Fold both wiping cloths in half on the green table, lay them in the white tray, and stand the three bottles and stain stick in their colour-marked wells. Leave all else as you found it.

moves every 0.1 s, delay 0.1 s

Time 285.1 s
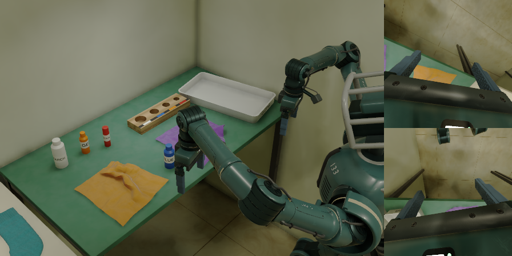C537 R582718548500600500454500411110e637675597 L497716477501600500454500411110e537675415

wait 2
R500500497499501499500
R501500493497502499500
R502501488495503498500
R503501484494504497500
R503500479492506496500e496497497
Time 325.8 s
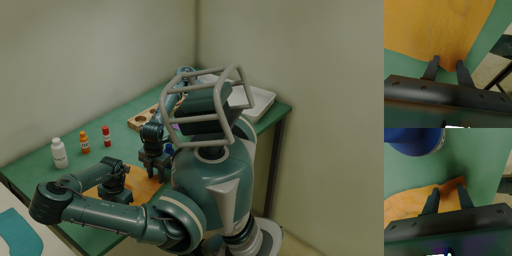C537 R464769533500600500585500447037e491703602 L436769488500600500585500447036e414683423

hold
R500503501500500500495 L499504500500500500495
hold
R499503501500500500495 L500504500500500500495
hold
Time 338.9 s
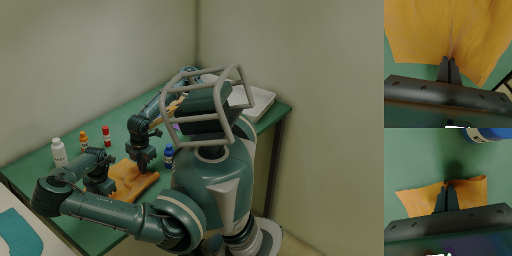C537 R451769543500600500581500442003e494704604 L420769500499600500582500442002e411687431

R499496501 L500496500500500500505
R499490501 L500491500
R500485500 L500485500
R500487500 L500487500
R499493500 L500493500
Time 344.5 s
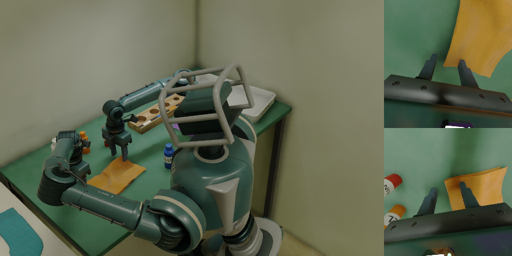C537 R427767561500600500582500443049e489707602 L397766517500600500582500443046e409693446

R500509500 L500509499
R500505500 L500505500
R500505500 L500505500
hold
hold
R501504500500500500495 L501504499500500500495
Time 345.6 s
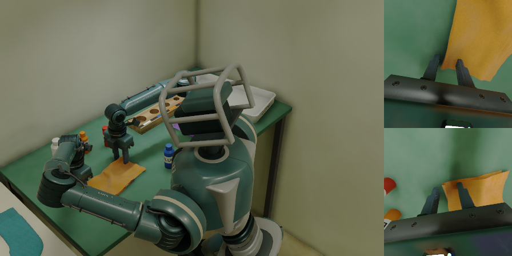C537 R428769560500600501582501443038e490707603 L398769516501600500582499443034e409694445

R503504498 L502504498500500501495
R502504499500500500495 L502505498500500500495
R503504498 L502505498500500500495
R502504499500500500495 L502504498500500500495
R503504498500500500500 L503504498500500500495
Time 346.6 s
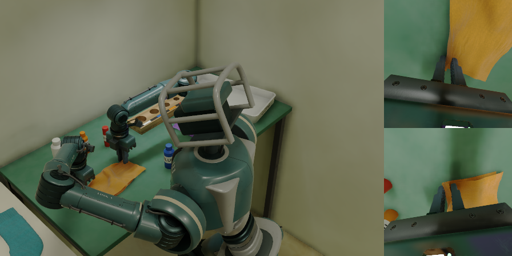C537 R430769559499600500582501443015e491707603 L400769515500600501582501443013e409693443

R505505497 L505505496
R506505497500500499497 L505505496499500499497
R505505497
R504506498499500498497 L503506496499500499497
hold
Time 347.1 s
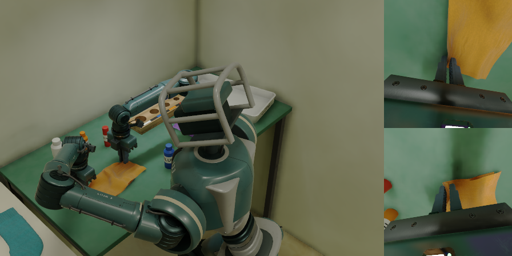C537 R431768558497600501582503442006e491707604 L401768515500600502582501443004e409692443

R504507498
R504503498 L498503496
R504497498500500497497 L497496497
R504492498 L497490498499500500497
R502487499 L499487499
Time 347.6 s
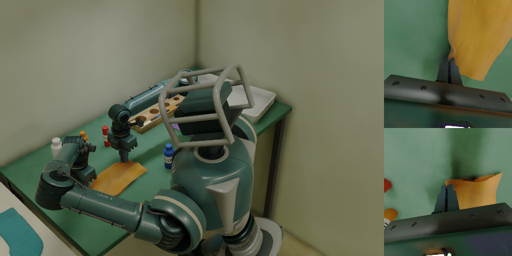C537 R432767558500600501582501442002e491707603 L401766514501600500582500443003e409692442

R500489500 L500490500
L500496500499500500505
R500500500500499500505
R500501500 L500500500500500500500
hold
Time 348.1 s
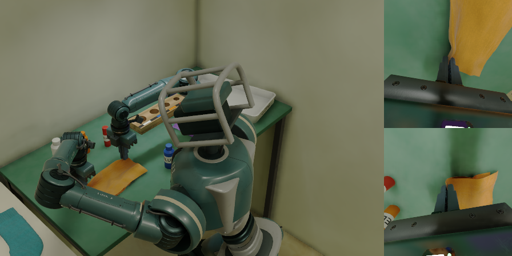C537 R432764558500600501582501443002e491705603 L401764514501600500582499443003e410690442

L500500500
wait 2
R500494500 L500495500
R500486500 L500487500
R500473500e502486498 L500473500
R500463499e503481497 L500463500
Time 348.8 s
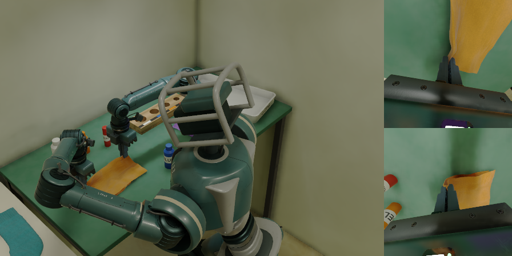C537 R432759558500600501582501443002e492703603 L401758514501600500582500443003e411688441

R500453499499500500500e502479495 L500453500
R500449499e502478494 L501449500
R500447500 L501447501
R500447499 L501447500
R498447496 L499448497e513480501
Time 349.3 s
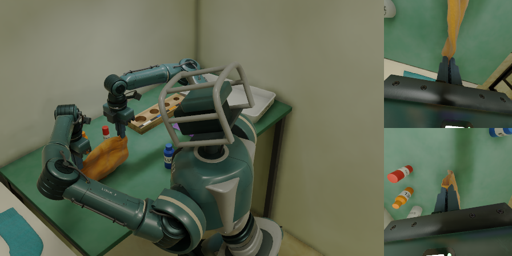C537 R432732557500600500582500443002e493692600 L402732514501600500582500443003e415679440

R496448491500501500500 L496448493500500501500
R492453483500502500500e491470476 L490452485500501501500
R488458474500503500500e489466469 L485458477500502500500
R484467463500504500500e483471463 L477468468500505500500
R482478455500506500500e477481461 L472478463500507500500
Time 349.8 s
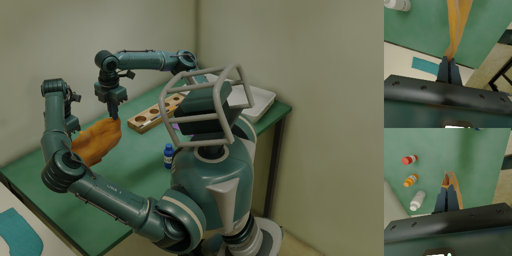C537 R427709547500600500580500440002e487677586 L396709505500600501580500440003e420672436

R480489451500507500500e474488460 L469488460499507500500
R479495450500507500500e475492459 L470495459499506500500
R480499453499506500500e477496461 L472499461499506500500
R482501459499506500500e481498464 L475500465500505500500
R487501470500504501500 L482501475500504501500
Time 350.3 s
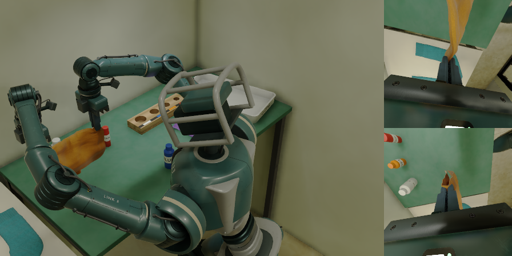C537 R417706522501600499572499431002e475673565 L381706485500600500572500431003e419675424

R492500481500502501500 L489501484
R496500492 L495500493499501500500
hold
hold
R501500500500501500500
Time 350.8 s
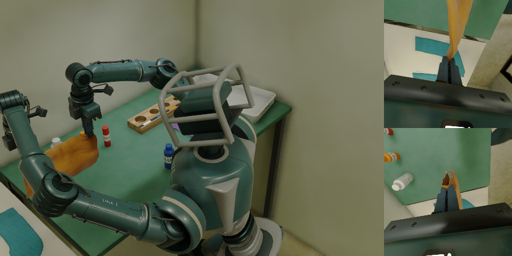C537 R415706517500600499571500429002e473673560 L378706480500600500571500429003e418676422

hold
hold
hold
B499499496
B498495487
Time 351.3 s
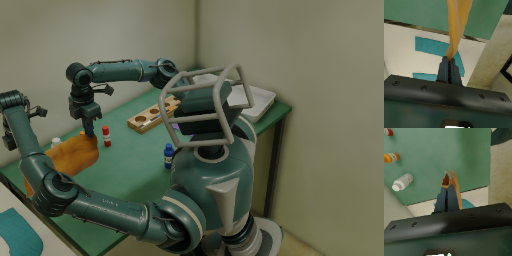C537 R415706518500600500570500429002e473673561 L378706481500600500571500429003e418676423

B496491474
B493486460
B490482448
B488479438
B487477430
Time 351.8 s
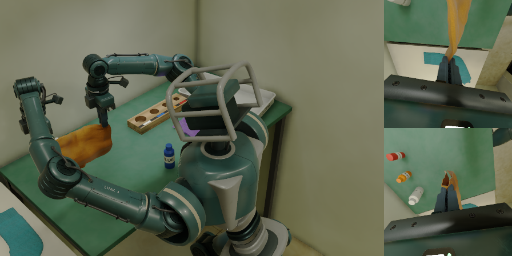C537 R429706537500600500558500419002e493673571 L387706507500600500559500420003e417676443

B486475425
B486474421
B486474421
B486474423
L500500499501501500500 B486475427
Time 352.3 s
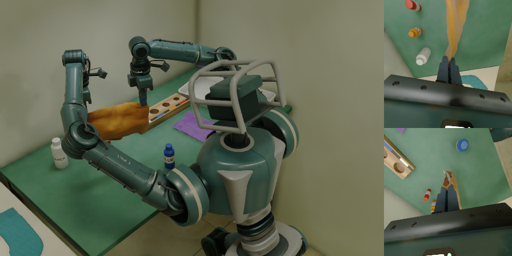C537 R461706568500600499534500406002e531673583 L412706550500600500535500406003e424676480

B487478434
B490481443
B492485454
B494489466
B496493479
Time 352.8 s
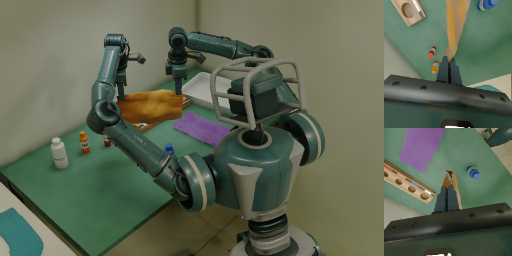C537 R488706583499600499515500401002e560673584 L436706575500600500515500401003e434676504

B499497491
B503498491
B507496481
R500500501 B510493465
B513490452
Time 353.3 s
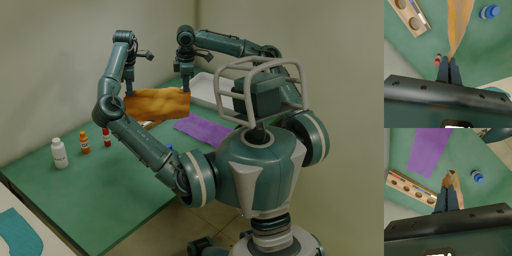C537 R494706589500600500509500400002e566673586 L442706584500600501509501400003e436676514

B516487441
B519485433
B521484426
B521483423
B521482421
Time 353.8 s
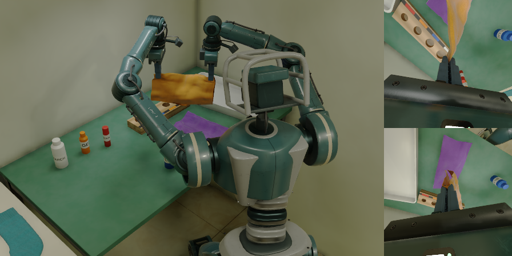C537 R522706612500600500484500401002e591673591 L471706620500600500485500401003e447676553

B521482422
B521484425
B519485431
B517487439
B514489449
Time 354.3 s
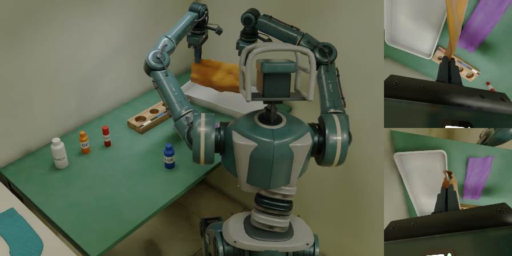C537 R557706628499600500459500409002e619673590 L510706649500600500460500409003e470676590

B511492461
L499500500 B507495474
B503498488
hold
hold
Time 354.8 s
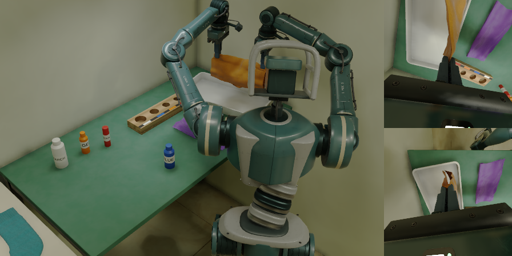C537 R569706631499600500452500412002e627673588 L523706656500600500452500412003e479676601

hold
hold
hold
hold
hold
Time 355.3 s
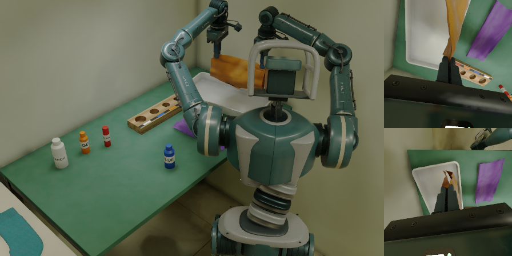C537 R569706631500600500452500412002e627673588 L523706656500600500452500412003e478676600

hold
hold
hold
hold
hold
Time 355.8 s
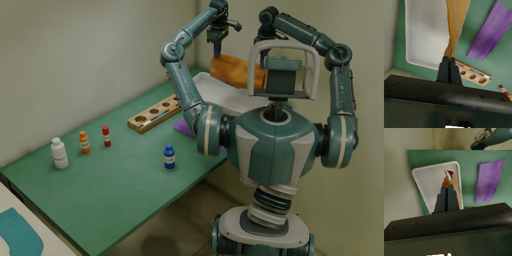C537 R569706631499600500452500412002e627673588 L523706656500600500452500412003e479676600

hold
R496505500 L497505501
R492511501500501500500 L492511503500501500500
R484522503500502500500 L485522507500502500500
R478532504500503500500 L480532509500503500500
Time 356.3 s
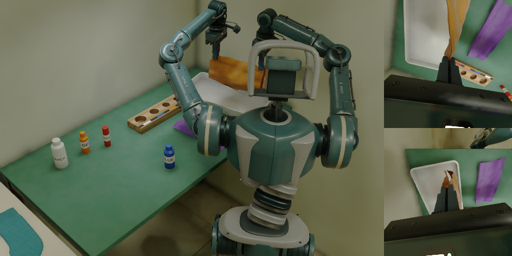C537 R566711631499600500451500413002e625675589 L520710657500600500451500413003e476678601

R474540505500504500500 L477540511500504500500
R475544504500504500500e484515510 L478543510500504500500
R483545503e492515509 L485545507
R493544503e500516509 L493544504
R502540507e505517509 L502540507
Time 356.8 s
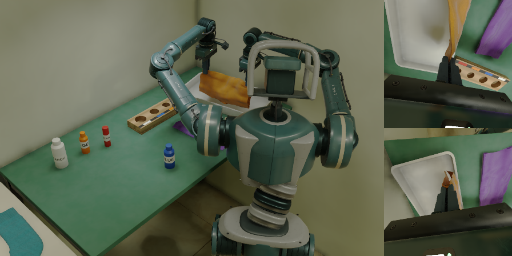C537 R556733633500600500447500415002e620683594 L511732661500600500447500415003e467688601

R508536513 L508536513
R512531519 L512531519
R515528524 L515529523
R517527526 L517527525
R517526526 L517526526
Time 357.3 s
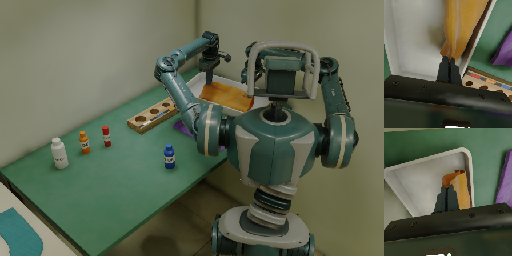C537 R562749643499600500447499415002e623693598 L517749671500600500447500415003e475695609

R516525524 L515524524e528510517
R514524522 L514524522
R513523521 L513523521
R512523520e495512503 L512523520
R510518516e495508502 L510518516
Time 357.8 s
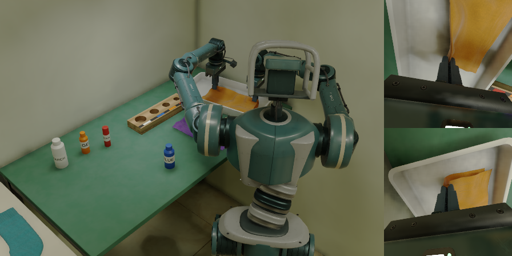C537 R569762654499600499447499415002e622702601 L524762682500600500447500415003e489702616

R507512511501500499528e496508502 L507512510501501500527
R504506505 L504506505
hold
hold
hold
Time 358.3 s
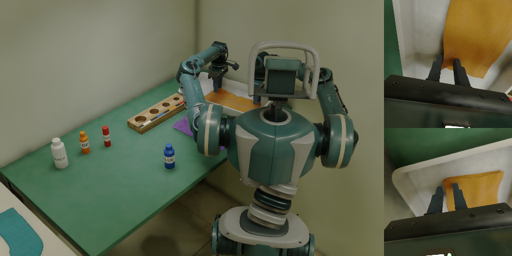C537 R571765657500600500447500415030e621704601 L526765685500600501447501415030e493705618

hold
R500499500 L500499500
R501494501 L501494501
R501487502 L501487503
R501474503 L502474503
R500463501 L501462502
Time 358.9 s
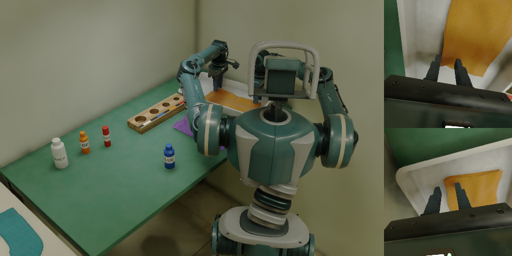C537 R571762658500600500447500415030e620702601 L527762686500600500447500415030e494703618

R497456494 L497456494
R490460483500501500518e500475493 L490460485499500501518
R482477470e506477493 L481477472
R476496459499501500500e509484494 L476495462500501500500
R472507454499502500500e507490496 L472508456500502500500
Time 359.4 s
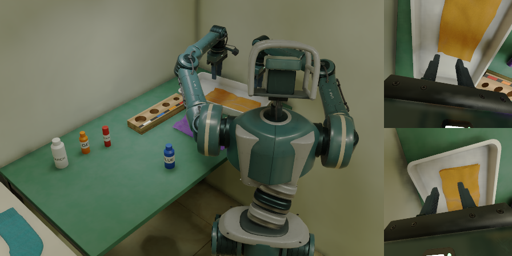C537 R567745649500600500446501416048e622692598 L522745678499600500446500416044e482694612

R471509453e503491496 L472510455
R472510453500502501500 L472511456499502500500
R472510453 L472511456e456504469
R472510453499501500500 L472511456499502499500
R472510453499501500500 L473511456
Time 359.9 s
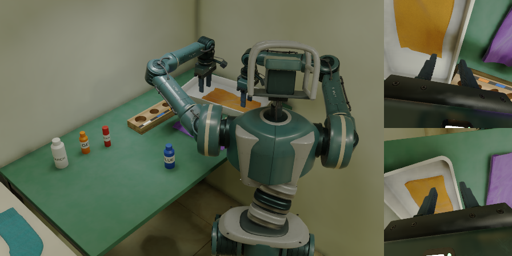C537 R552750625500600500444500417048e621688596 L508749655500600500444500417048e457695596

R472512454500502500500e483494497 L473513457500501500500
R475515458e481494496 L475515460500501501500
R481521468 L481521470499501500500
R488526480 L488527481499501500500
R494524491 L494525491
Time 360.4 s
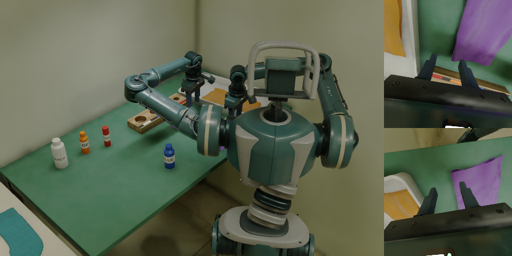C537 R540758604500600501442501419048e612687596 L496758636500600501442501419048e443704582

R498518497 L498518496
R500509500 L500509500
hold
R500500500
hold
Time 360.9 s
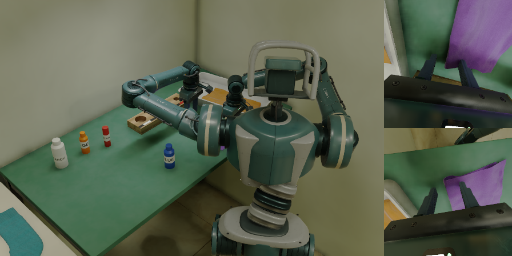C537 R539764603500600500442500418048e612690596 L495764635500600500442500419048e442706581

R500501500 L500500500
R500504502 L497504500500499500500
R499508503500499500500 L494508500500498500500
R499511502 L495511500500498500500
R499512501500499500500 L498512500
R500509500 L500510500
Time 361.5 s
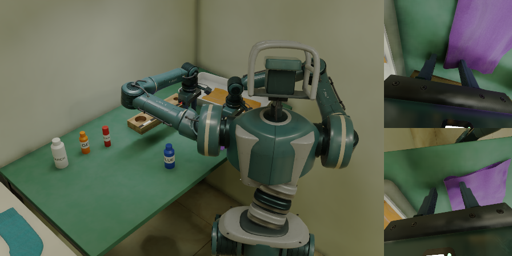C537 R539768604500600500443500418048e611692597 L493767635500600500443500418048e442707581

R500506500 L500506500
R500504500 L500504500
hold
hold
R500504499500500500495 L499504499500500500495
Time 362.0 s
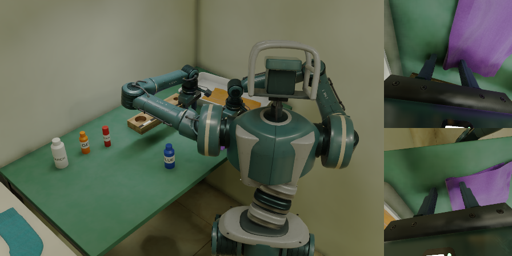C537 R539769604499600500443500418048e611693598 L494769635499600500443500418048e442707581

R499503498 L498504498
R498503497 L498504498500500499495
R499503498501500499495 L498504498
R498503497 L498504498500500499495
R499504498500500499495 L498504497
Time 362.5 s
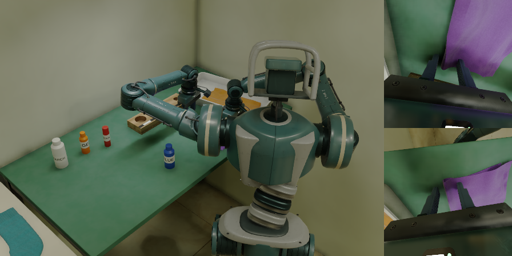C537 R538769603499600500443500418038e610693597 L493769633500600500443500418034e441708580

R498504497 L498504498501500500495
R499503498500500499495 L498504497
R498503497 L498504498500500500495
R499504498501500499495 L497504497
R498504497 L498504497500500499495
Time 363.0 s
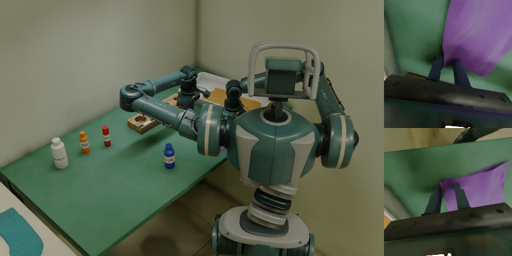C537 R537769601500600500443500418023e609693597 L492769632500600500443500418024e440709578

R499504498500500500495 L497504497
R498504497 L497504497500500500495
R499504497500500500495 L497504496
R498504496 L497504497499500500495
R498504496500500499496 L497504496
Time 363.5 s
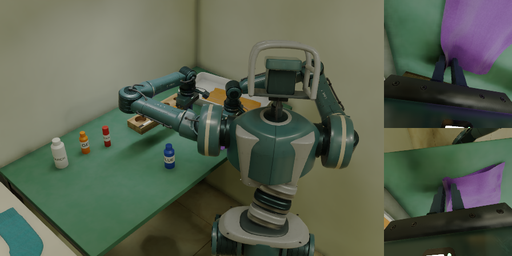C537 R537769600499600500443500418014e609693597 L491769631500600500443500418010e439710577

R497504496 L498504497500500500497
R497504496500500500497 L497504496
L497504497499500500497
R498504497499499500497
L498504498
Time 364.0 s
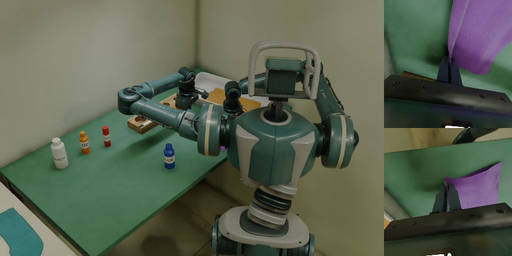C537 R536769600500600501443501418003e608693597 L491769631501600501443501418003e439710576

R499503497499500500500 L498503498
R499499497 L498499498
R498494497499500500497 L498494498499500501505
R499488498 L499488499
R500485500 L500485500
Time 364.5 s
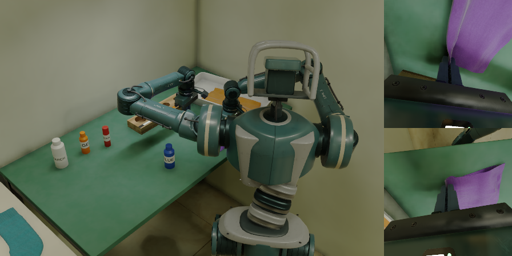C537 R535767599500600500443500418002e608692597 L490767630500600500443500418003e439710576

R501489500500500500505 L500490500
L500496500
hold
hold
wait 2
R500494500 L501494500
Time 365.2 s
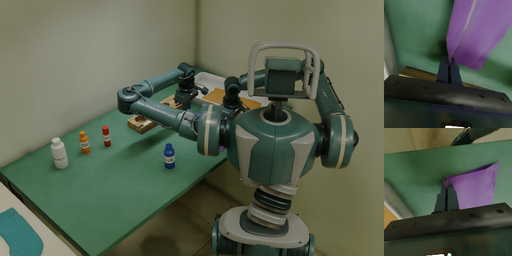C537 R536764599500600500443500418002e609691596 L490764630500600500443500418003e439709576

R499486500e501491496 L501486500
R500472501e502485494 L500472500
R500461500e504482493 L500461499500499500500
R499451500e504480491 L501451499
R499447500500499500500e502480490 L501447499
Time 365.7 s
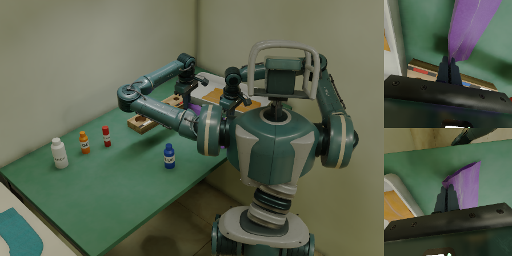C537 R536748599500600500443500418002e610683593 L491748630500600500444500417003e440705576

R501445502e502480489 L502445501
R504448507e503483490 L505447506500500500500
R513462521500499500500e508491495 L513461519
R523477535e515499501 L522477533500499500500
R530490545500499500500e519505505 L529491543500498500500
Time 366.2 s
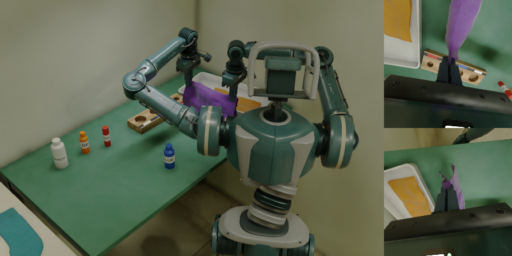C537 R540726607500600500445500417002e613677590 L495725637500600500445500417003e448694584

R532497547501498500500 L531497545
R532499548 L530500545501498500500e537484530
R530502546500499500500 L529503543
R523515535500499500500 L522516534
R516530523 L514530524
